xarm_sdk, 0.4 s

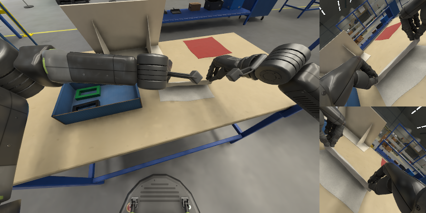R 583 -222 65, 28 10 -96, 90 33 29, 0, tips 14 41 124, 22 51 126, 5 50 125, -13 47 122, -28 49 110. L 565 -26 65, 28 -5 -96, -94 17 -29, 0, tips 16 -37 125, 22 -49 125, 4 -49 125, -13 -47 122, -27 -49 109. Base. Head 0 39. Camera 213 -1 374, 58 0 -82, 0 -100 0
right.set_servo_cartesian([583.3, -221.8, 65.2, 163.0, 0.2, 110.2])
right.set_gripper_position(0)
right.move_thumb(13.9, 40.7, 124.5)
right.move_index(22.1, 50.7, 125.8)
right.move_middle(5.0, 50.0, 125.4)
right.move_ring(-12.6, 47.2, 122.1)
right.move_little(-27.7, 49.1, 109.5)
left.set_servo_cartesian([564.6, -25.7, 65.3, -163.3, 0.2, -99.9])
left.set_gripper_position(0)
left.move_thumb(15.6, -36.8, 125.1)
left.move_index(21.6, -48.6, 125.1)
left.move_middle(3.9, -49.4, 125.5)
left.move_ring(-13.0, -47.1, 121.9)
left.move_little(-27.1, -49.3, 108.9)
base.move(0.0, 0.0, 0.0)
head.move(0.0, 39.1)

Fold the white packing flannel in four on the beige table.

right.set_servo_cartesian([560.6, -224.0, 40.3, 160.2, 0.0, 110.2])
right.move_thumb(18.9, 69.6, 111.0)
right.move_index(18.9, 31.7, 116.8)
right.move_middle(5.1, 41.6, 121.0)
right.move_little(-27.7, 49.0, 109.5)
left.set_servo_cartesian([541.8, -27.2, 40.5, -159.9, 0.2, -99.9])
left.move_thumb(18.6, -68.8, 111.0)
left.move_index(18.8, -31.6, 117.4)
left.move_middle(4.7, -41.2, 121.1)
left.move_ring(-12.9, -47.8, 121.8)
left.move_little(-27.2, -49.2, 108.9)
base.move(0.0, -0.1, 0.0)
